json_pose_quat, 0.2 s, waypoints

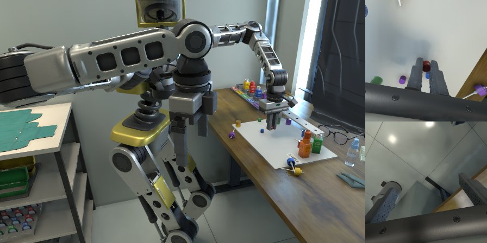R 282 -371 287, 0 0 -100, 0 100 0, 110. L 398 235 52, 0 0 -100, -75 -66 0, 13. Base. Camera 451 -810 569, -36 82 -44, 92 38 -3
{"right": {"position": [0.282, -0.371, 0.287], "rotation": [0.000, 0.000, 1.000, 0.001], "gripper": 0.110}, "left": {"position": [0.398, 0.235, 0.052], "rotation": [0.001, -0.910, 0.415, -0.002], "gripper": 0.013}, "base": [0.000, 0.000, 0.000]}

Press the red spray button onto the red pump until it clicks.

{"right": {"position": [0.282, -0.370, 0.287], "rotation": [0.000, 0.000, 1.000, 0.000]}, "left": {"position": [0.379, 0.289, 0.068], "rotation": [0.000, -0.874, 0.486, -0.002], "gripper": 0.000}}
